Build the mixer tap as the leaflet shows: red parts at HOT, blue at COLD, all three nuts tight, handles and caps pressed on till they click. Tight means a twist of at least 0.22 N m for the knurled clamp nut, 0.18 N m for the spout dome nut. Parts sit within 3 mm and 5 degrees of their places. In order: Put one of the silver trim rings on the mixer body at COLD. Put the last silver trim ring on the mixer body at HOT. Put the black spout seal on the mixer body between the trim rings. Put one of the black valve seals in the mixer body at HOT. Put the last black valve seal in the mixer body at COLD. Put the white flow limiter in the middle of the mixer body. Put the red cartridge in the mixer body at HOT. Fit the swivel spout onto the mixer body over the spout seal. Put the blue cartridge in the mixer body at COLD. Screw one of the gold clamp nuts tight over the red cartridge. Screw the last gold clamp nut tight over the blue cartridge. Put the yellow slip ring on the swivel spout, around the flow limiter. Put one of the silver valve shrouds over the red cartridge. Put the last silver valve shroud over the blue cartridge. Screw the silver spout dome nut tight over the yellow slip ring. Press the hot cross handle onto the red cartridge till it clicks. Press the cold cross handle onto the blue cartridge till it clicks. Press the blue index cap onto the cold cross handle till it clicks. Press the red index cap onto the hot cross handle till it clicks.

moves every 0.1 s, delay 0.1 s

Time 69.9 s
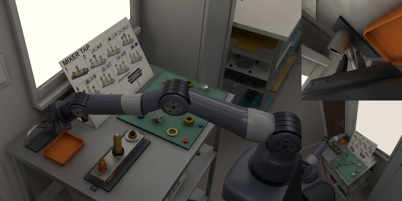C540 R399753507429566522530557423023e521693477

hold
hold
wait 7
R501484500
R503470499500499500500
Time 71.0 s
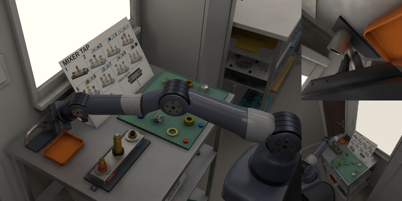C540 R399753507429567522530557423017e521693477

R511463495500495500500
R521466490500489500500
R533468484499482501500
R543472479499476500500
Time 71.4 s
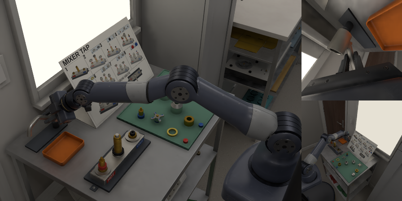C540 R405738503426566513539557428017e526680477

R550475476499473500500
R553477473499471500500
R555479472498469500500
R558480471498468500500
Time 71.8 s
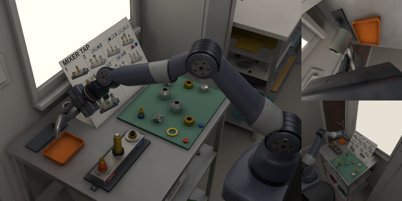C540 R426729492427566483564557448017e540657479

R562480470498466500500
R563481470498466499500
R564483470498466499500
R564485471499466499500
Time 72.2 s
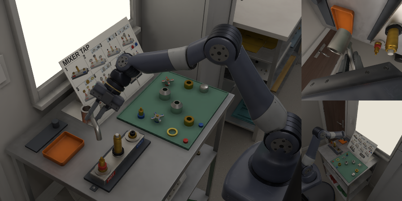C540 R452721479445566449581556484017e553646480

R562488473499468498500
R555492477499472498500
R543497483499478499500
R530502489499484499500
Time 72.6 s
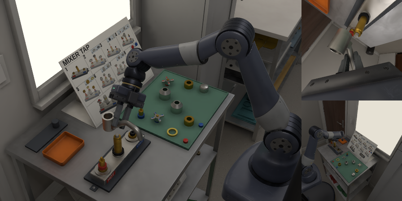C540 R476717468472566431581555520017e561640479

R518504494499490499500
hold
hold
hold
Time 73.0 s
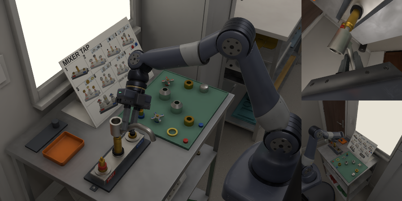C540 R482718466481566427579554529017e561640479

hold
hold
R501500500
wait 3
R502501501
R502504502
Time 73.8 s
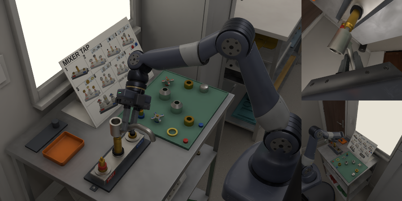C540 R482719465481566427579554529017e561640479

R502513502
R502521501
R501525500
R501525500
